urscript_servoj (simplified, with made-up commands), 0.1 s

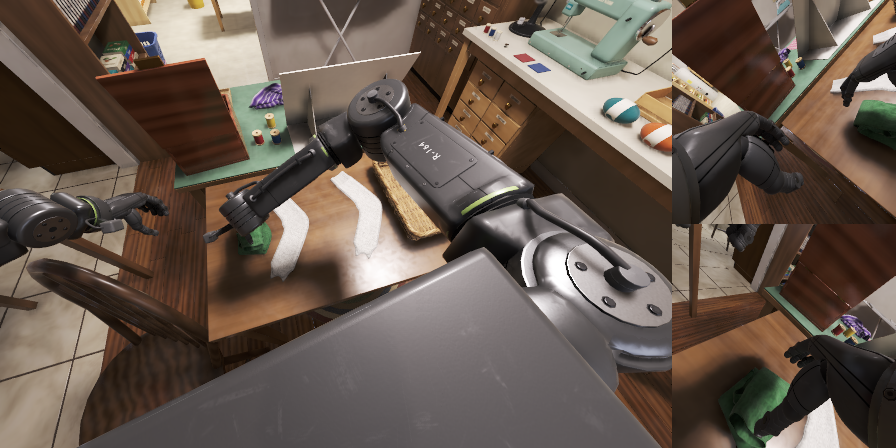R joints 85 9 -116 97 39 -63 108, 498 67 71, -1 11 -99, 100 7 0, 81, tips 12 -10 103, 18 89 104, 3 90 105, -11 90 103, -23 87 86. L joints 103 60 -122 106 76 -32 31, 536 232 152, -4 -9 -99, -91 41 -1, 40, tips 12 -13 104, 17 -65 105, 3 -65 105, -10 -66 102, -23 -68 91. Torso joints 713. Base. Head -25 59. Camera 115 -27 607, 46 -21 -86, -42 -91 0
right: servoj([1.4896, 0.1616, -2.0205, 1.6937, 0.6847, -1.0988, 1.8889])
right: rq_move(0)
right: set_thumb([0.012, -0.010, 0.103])
right: set_index([0.018, 0.089, 0.104])
right: set_middle([0.003, 0.090, 0.105])
right: set_ring([-0.011, 0.090, 0.103])
right: set_little([-0.023, 0.087, 0.086])
left: servoj([1.7919, 1.0549, -2.1329, 1.8532, 1.3256, -0.5521, 0.5451])
left: rq_move(130)
left: set_thumb([0.012, -0.013, 0.104])
left: set_index([0.017, -0.065, 0.105])
left: set_middle([0.003, -0.065, 0.105])
left: set_ring([-0.010, -0.066, 0.102])
left: set_little([-0.023, -0.068, 0.091])
set_torso([0.713])
set_base([0.000, 0.000, 0.0000])
set_head([-0.4345, 1.0367])

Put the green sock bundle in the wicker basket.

right: servoj([1.4357, 0.0961, -2.0490, 1.5835, 0.6762, -1.1000, 1.8561])
right: set_ring([-0.010, 0.090, 0.103])
right: set_little([-0.023, 0.088, 0.086])
left: rq_move(129)
set_base([0.000, 0.000, 0.0003])
set_head([-0.4328, 1.0366])
